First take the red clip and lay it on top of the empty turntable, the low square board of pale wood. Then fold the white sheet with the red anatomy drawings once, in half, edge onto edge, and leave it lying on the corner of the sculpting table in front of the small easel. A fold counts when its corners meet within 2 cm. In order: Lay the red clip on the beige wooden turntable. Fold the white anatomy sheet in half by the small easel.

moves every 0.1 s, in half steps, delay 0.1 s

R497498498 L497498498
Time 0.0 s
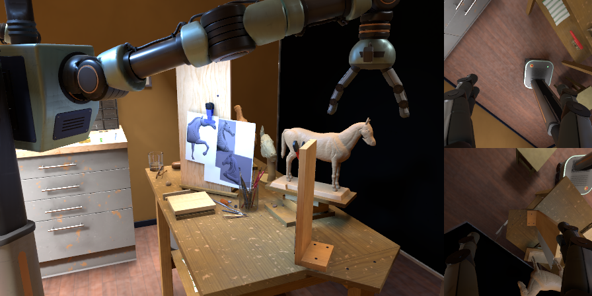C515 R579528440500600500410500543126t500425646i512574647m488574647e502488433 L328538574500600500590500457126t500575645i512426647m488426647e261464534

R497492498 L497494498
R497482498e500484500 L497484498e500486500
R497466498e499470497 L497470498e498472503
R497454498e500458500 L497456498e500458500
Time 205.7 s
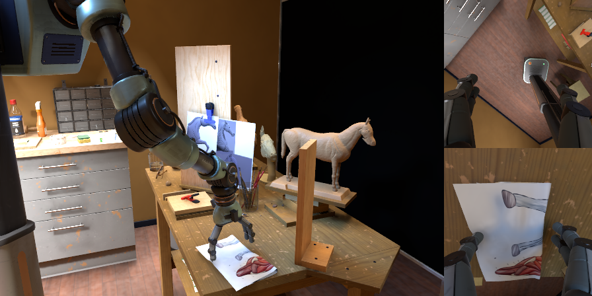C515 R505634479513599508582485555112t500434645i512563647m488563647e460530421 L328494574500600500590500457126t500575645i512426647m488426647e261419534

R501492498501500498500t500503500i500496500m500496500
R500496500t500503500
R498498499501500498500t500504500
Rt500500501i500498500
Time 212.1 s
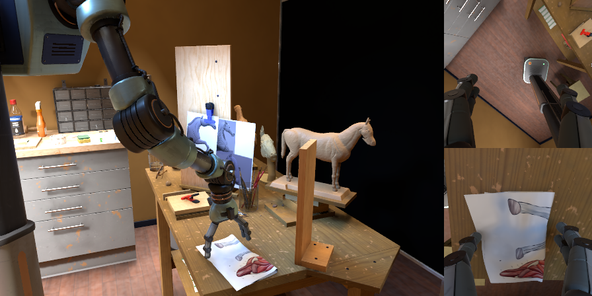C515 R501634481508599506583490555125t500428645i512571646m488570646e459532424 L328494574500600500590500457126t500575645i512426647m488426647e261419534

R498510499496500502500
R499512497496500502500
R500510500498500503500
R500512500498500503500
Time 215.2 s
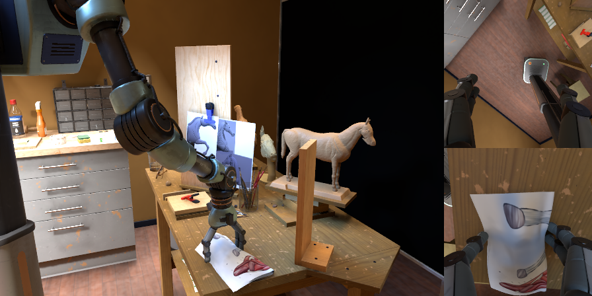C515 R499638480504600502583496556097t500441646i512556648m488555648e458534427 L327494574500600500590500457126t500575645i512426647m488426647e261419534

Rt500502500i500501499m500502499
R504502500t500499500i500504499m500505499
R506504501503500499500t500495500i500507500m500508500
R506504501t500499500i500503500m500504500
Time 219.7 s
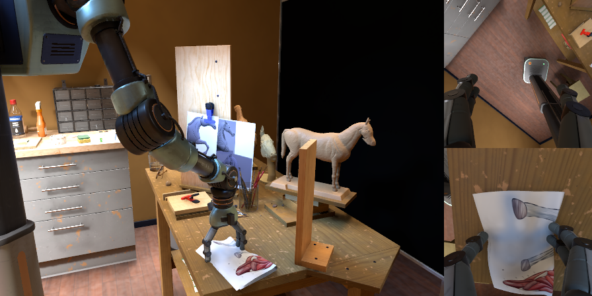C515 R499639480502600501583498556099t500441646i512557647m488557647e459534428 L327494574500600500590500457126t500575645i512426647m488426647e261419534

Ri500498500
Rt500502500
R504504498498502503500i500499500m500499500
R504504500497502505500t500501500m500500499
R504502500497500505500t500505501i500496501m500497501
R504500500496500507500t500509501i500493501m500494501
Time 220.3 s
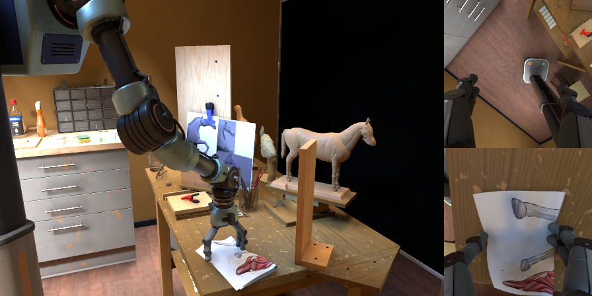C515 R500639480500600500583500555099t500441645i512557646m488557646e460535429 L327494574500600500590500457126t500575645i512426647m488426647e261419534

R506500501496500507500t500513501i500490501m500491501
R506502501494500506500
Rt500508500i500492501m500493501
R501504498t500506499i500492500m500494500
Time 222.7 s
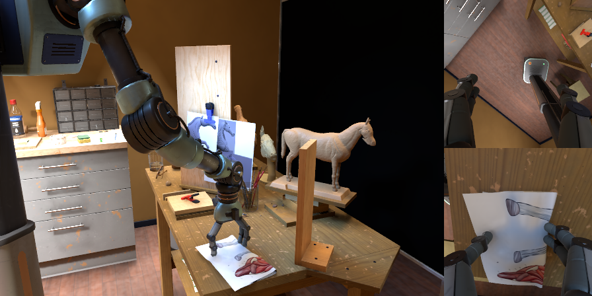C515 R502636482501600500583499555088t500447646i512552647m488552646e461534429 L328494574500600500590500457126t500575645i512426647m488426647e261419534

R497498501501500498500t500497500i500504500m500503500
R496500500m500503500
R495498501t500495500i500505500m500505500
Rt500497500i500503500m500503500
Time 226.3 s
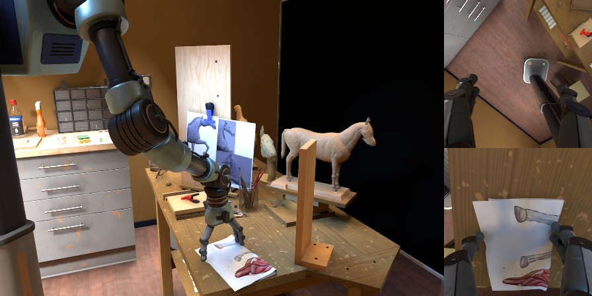C515 R497637482507600505583491555109t500435647i512561649m488561649e456534425 L327494574500600500590500457126t500575645i512426647m488426647e261419534

R499510497498500503500t500507501i500498500m500498500
R499510497498500503500t500510501i500496500m500496500
R499510497498500503500t500512501i500495500m500495500
R498510496498500503500t500512501i500494500m500494500
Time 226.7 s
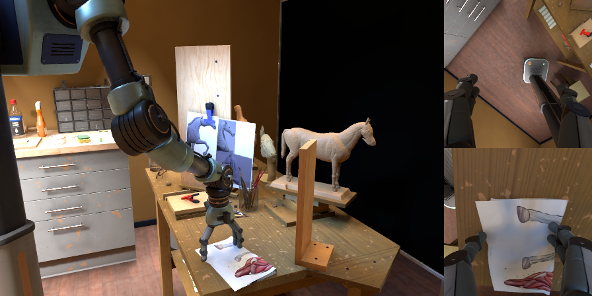C515 R497638481503600502583497556101t500439647i512557649m488557649e457535427 L327494574500600500590500457126t500575645i512426647m488426647e261419534

R499510497498500503500t500512501i500495500m500494500
R499508497t500512500i500495499m500494499
R496508495t500511500i500494500m500494500
R494508494t500511500i500493500m500493500
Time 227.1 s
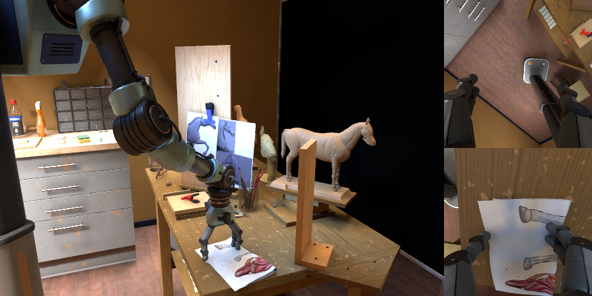C515 R496639481501600501583499556090t500446647i512554648m488553648e457535428 L327494574500600500590500457126t500575645i512426647m488426647e261419534

Rt500511500i500492500m500492500
R496508495i500491500
R496508495t500511499i500491499m500492499
Rt500511499i500492499m500493499
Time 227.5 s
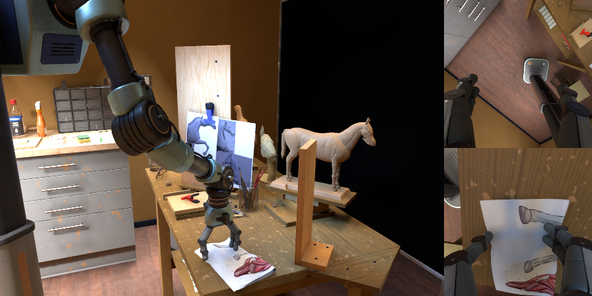C515 R495639480501600501583499556081t500450646i512549647m488548647e457535427 L327494574500600500590500457126t500575645i512426647m488426647e261419534

Rt500508500
R499506497i500496500
Rt500504500m500496500
Ri500498500
R499506497499502502500t500503500i500499500m500497500
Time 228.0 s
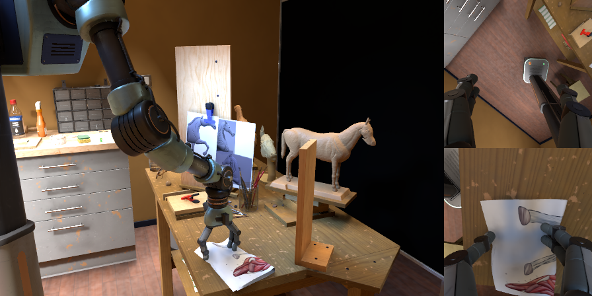C515 R495639480501600501583499556076t500452646i512545647m488547646e457535427 L327494574500600500590500457126t500575645i512426647m488426647e261419534

R499506497498502503500t500501500m500499500
R501506498498500503500t500505500i500496500m500496500
R503506499t500509500i500493500m500493500
R504506500t500514499i500489500m500489500
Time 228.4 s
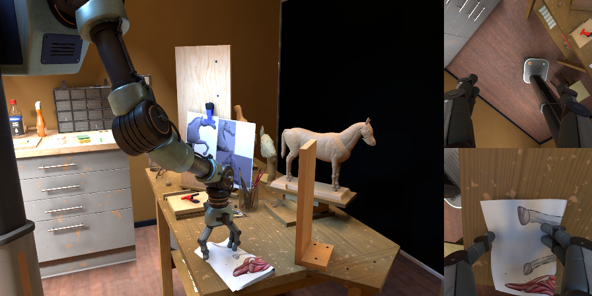C515 R496639481500600500583500556074t500454646i512544646m488546646e457535428 L327494574500600500590500457126t500575645i512426647m488426647e261419534

Rt500516498i500487499m500487499
R501508498
Rt500509499i500491500m500490500
Rt500505500
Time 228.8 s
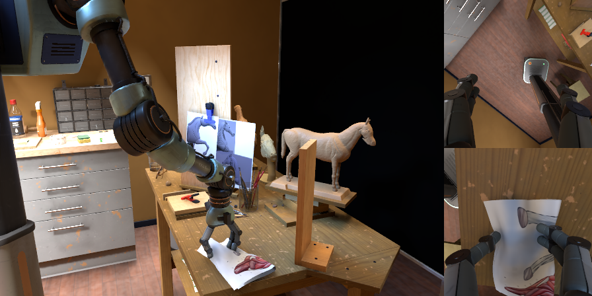C515 R496639481501600500583499556058t500463645i512537646m488539646e457535429 L327494574500600500590500457126t500575645i512426647m488426647e261419534

Rt500503500i500495500m500494500
Rt500502500i500496500m500495500
Rm500496500
R498506496497500505500t500501500i500498500
R499504497495500509500t500500501i500499500m500498500
R499504497494500510500t500499501i500500501
R499502497493500512500i500501501
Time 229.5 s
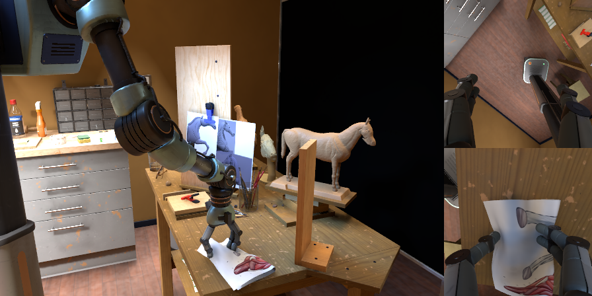C515 R497639481498600499583502556061t500460646i512537646m488539646e458535430 L327494574500600500590500457126t500575645i512426647m488426647e261419534

Ri500500501m500499501
Rt500506499i500497500m500496500
Ri500496500
hold
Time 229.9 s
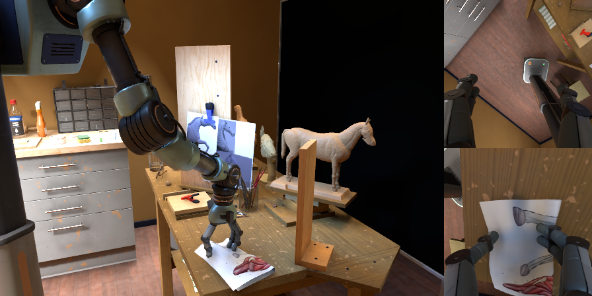C515 R497638481495600497583506556061t500460646i512537646m488539646e459535431 L327494574500600500590500457126t500575645i512426647m488426647e261419534

Rt500505499
hold
Rt500504500
R498506496500500500500t500503500
R499508497502500497500t500504500i500496500m500496500
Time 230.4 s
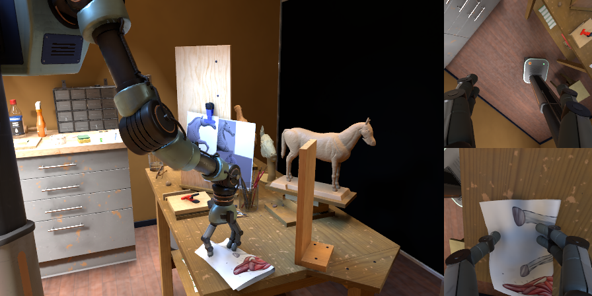C515 R497638482495600497583506556056t500463645i512536646m488538646e459535431 L327494574500600500590500457126t500575645i512426647m488426647e261419534

Rt500505499i500495500m500494500
R499506497500502500500t500505499i500495500
Rt500505499i500494500m500494500
R501506498
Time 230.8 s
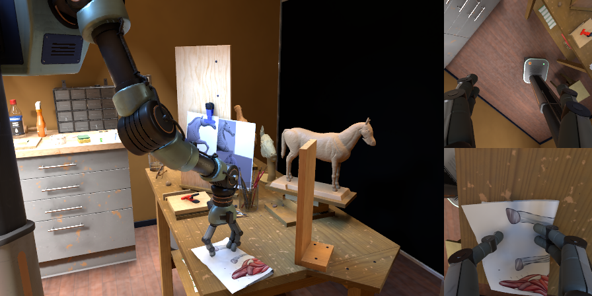C515 R497639482498600499583503555047t500468644i512532646m488534646e459535431 L327494574500600500590500457126t500575645i512426647m488426647e261419534

Rt500502500
Rt500500501
Rm500499501
hold
R497504494
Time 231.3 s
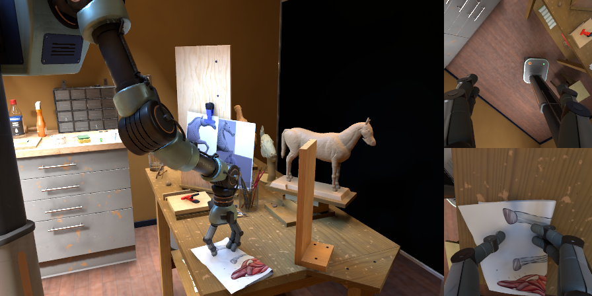C515 R498639482498600499583503555042t500470645i512529646m488531646e459536431 L327494574500600500590500457126t500575645i512426647m488426647e261419534

R497502494499500502500i500500501
R499498495500500500500
R498494496501500498500t500499500
R499490497502500497500
R500486500502500497500t500498500i500501500m500501500
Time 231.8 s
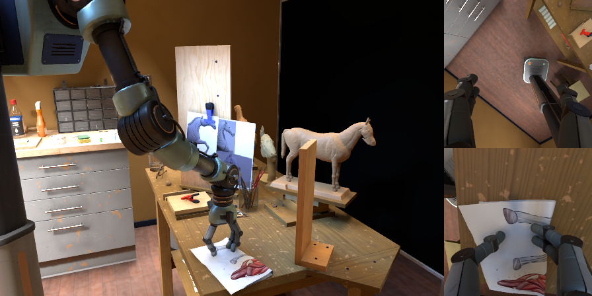C515 R497638482499600499583502555043t500470645i512529647m488530646e458535429 L328494574500600500590500457126t500575645i512426647m488426647e261419534

R500484500502500497500t500497500i500503500m500503500
R499490497502500497500t500493500i500507500m500506500
Rt500496500i500505500m500504500
R499498497t500493500i500508500m500507500
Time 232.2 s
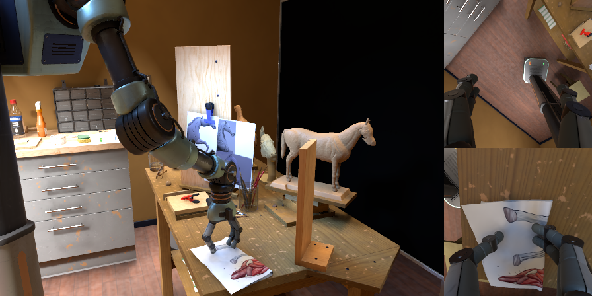C515 R498636482501600501583499555051t500465645i512533647m488534646e458534427 L328494574500600500590500457126t500575645i512426647m488426647e261419534

Rt500496500i500505500m500504500
R497498498t500494500i500507500m500506500
Ri500504500
Rt500494500i500506500m500506500
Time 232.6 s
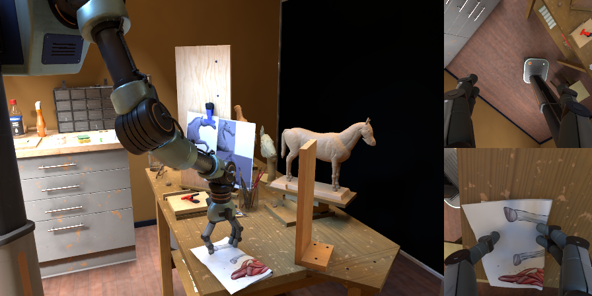C515 R497636482501600501583499555063t500459645i512540647m488539646e458534427 L328494574500600500590500457126t500575645i512426647m488426647e261419534

R498498496t500496500i500504500m500504500
Rt500494500i500506500m500506500
Rt500497500i500503500m500504500
Rt500495500i500505500m500506500
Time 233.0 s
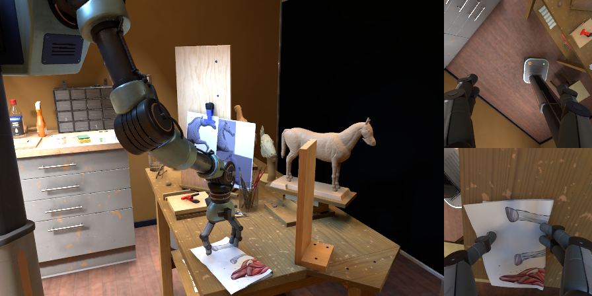C515 R497636481501600501583499555075t500453645i512545647m488545646e458534426 L328494574500600500590500457126t500575645i512426647m488426647e261419534

R497498498m500503500
R497498498501500498500t500494500i500506500m500505500
Rt500497500i500503500m500503500
R498500496t500495500i500506500m500506500
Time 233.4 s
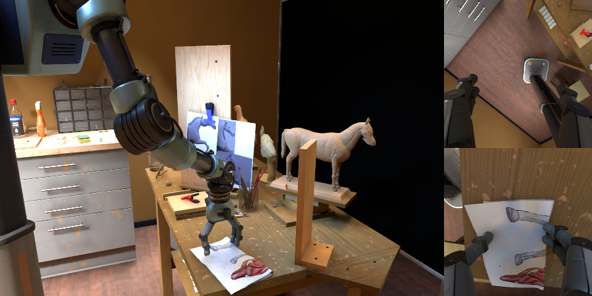C515 R497635481502600501583498555085t500448645i512551647m488550647e458534426 L328494574500600500590500457126t500575645i512426647m488426647e261419534

Rt500498500i500503500m500503500
R499498497t500494500i500506500m500506500
Rt500497500i500502500m500502500
R499498497t500494500i500506500m500506500
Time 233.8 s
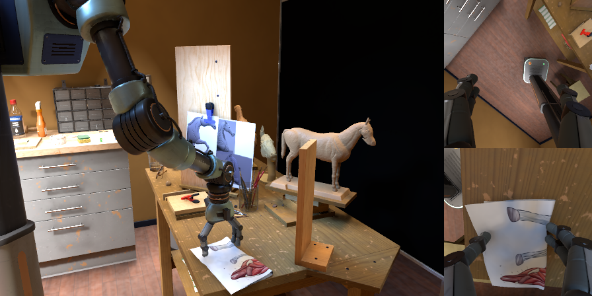C515 R497635481502600501583498555095t500443645i512556647m488556647e458533425 L328494574500600500590500457126t500575645i512426647m488426647e261419534

R497498498t500498500i500503500m500503500
Rt500494500i500506500m500506500
R497498498t500497501i500502500m500503500
Rt500493500i500506500m500506500
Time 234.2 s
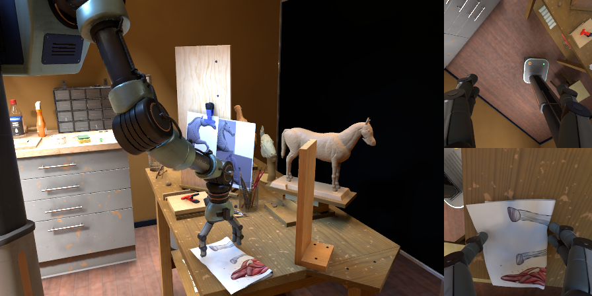C515 R496635481502600501583498555105t500438645i512561647m488561647e458533425 L328494574500600500590500457126t500575645i512426647m488426647e261419534

R498498496t500498500i500503500m500503500
R499498497503500499500t500494500i500506500m500506500
R499498497t500497500i500503500m500503500
Rt500495500i500505500m500505500
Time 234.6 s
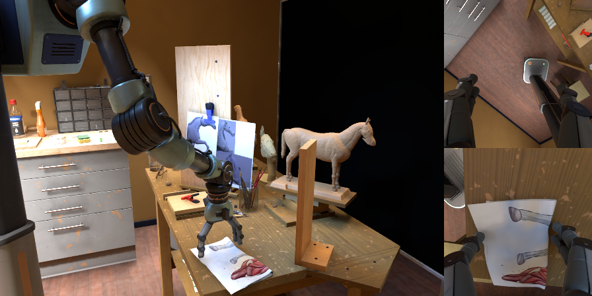C515 R496635481502600502583497555117t500432646i512566647m488567647e458533424 L328494574500600500590500457126t500575645i512426647m488426647e261419534

hold
R498498499m500502500
hold
hold
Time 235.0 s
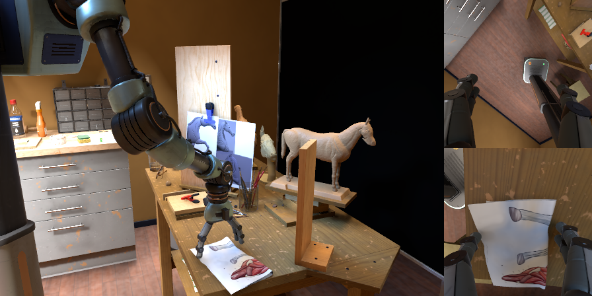C515 R496635481502600502583497555125t500429646i512570647m488570647e458533424 L328494574500600500590500457126t500575645i512426647m488426647e261419534

hold
R499502497502500497500
R499506497503500495500
R498508499505500491500
R498508499506500490500
R498506499505500491500
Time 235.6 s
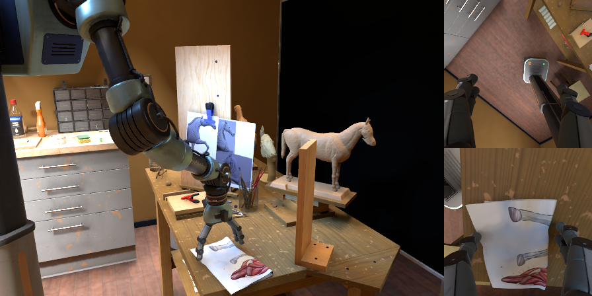C515 R496637481507600505583492555125t500429646i512570647m488570647e455533423 L328494574500600500590500457126t500575645i512426647m488426647e261419534

R499506497505500496500
hold
R499502497501500498500
Rt500501500
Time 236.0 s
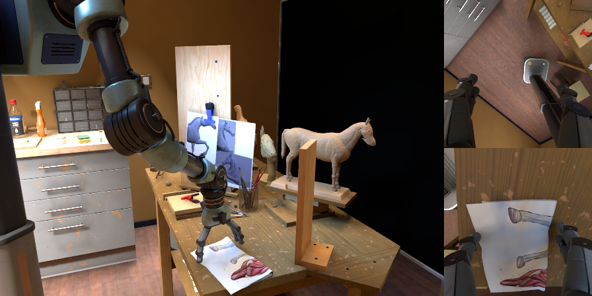C515 R496637481510599507583488555125t500428645i512570647m488570647e454533422 L327494574500600500590500457126t500575645i512426647m488426647e261419534

hold
Rt500503501i500498500m500498500
R498502496t500505502i500498501m500497501
Rt500510503i500495502m500494502
R498504496t500513503i500492502m500492502
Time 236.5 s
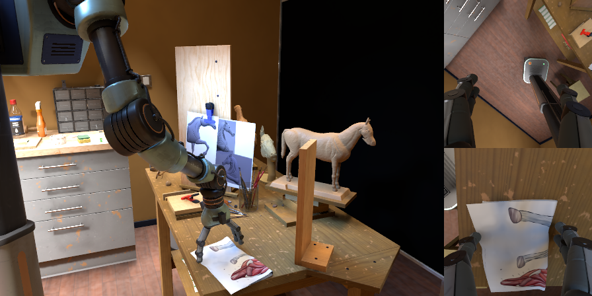C515 R495637480510599507583488555122t500430646i512569648m488568647e454533422 L327494574500600500590500457126t500575645i512426647m488426647e261419534

R498504496t500510502i500495501m500495501
R498506496t500512503i500495501m500495501
R499506497501500498500t500508502i500498500m500498500
R499508497500500500500t500511501i500496500m500496500
